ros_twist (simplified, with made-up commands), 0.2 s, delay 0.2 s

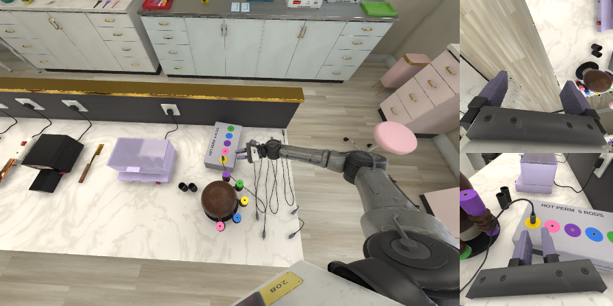R 495 -209 125, 41 85 -32, 91 -36 21, 20. L 300 470 480, 0 0 -100, 42 -91 0, 94. Base. Head -26 64. Camera 216 -27 821, 40 -19 -90, -44 -90 0

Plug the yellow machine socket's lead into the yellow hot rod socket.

right_twist: {linear: {x: 0.021, y: -0.092, z: -0.022}, angular: {x: -0.93, y: -0.20, z: 0.72}}
right_gripper: {position: 0.020}
left_twist: {linear: {x: 0.000, y: 0.000, z: 0.000}, angular: {x: 0.00, y: 0.00, z: 0.00}}
left_gripper: {position: 0.094}
cmd_vel: {linear: {x: 0.000, y: 0.000}, angular: {z: 0.00}}
head: {pan: 0.00, tilt: 0.00}
